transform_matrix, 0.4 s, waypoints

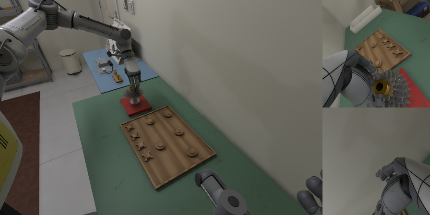R 537 -231 507, 14 99 -3, 94 -14 -31, 104, tips 9 -10 133, 25 112 135, 7 113 135, -11 113 131. L 466 543 136, 0 0 -100, -23 97 0, 29, tips 15 -28 134, 25 -75 136, 6 -71 134, -11 -45 63. Base. Camera 428 -276 654, 17 75 -64, 97 -25 -3
right matrix: 0.311 0.940 0.139 0.537 -0.015 -0.141 0.990 -0.231 0.950 -0.310 -0.030 0.507; gripper: 0.104; thumb: 0.009 -0.010 0.133; index: 0.025 0.112 0.135; middle: 0.007 0.113 0.135; ring: -0.011 0.113 0.131
left matrix: -0.972 -0.235 0.004 0.466 -0.235 0.972 0.001 0.543 -0.005 0.000 -1.000 0.136; gripper: 0.029; thumb: 0.015 -0.028 0.134; index: 0.025 -0.075 0.136; middle: 0.006 -0.071 0.134; ring: -0.011 -0.045 0.063
base: 0.000 0.000 0.000

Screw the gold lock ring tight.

right matrix: 0.308 0.941 0.139 0.536 -0.016 -0.141 0.990 -0.232 0.951 -0.307 -0.028 0.507
left matrix: -0.984 -0.176 -0.001 0.462 -0.176 0.984 0.000 0.542 0.001 0.000 -1.000 0.136; gripper: 0.014; thumb: 0.018 -0.059 0.123; index: 0.023 -0.056 0.130; middle: 0.007 -0.062 0.130; ring: -0.011 -0.046 0.060
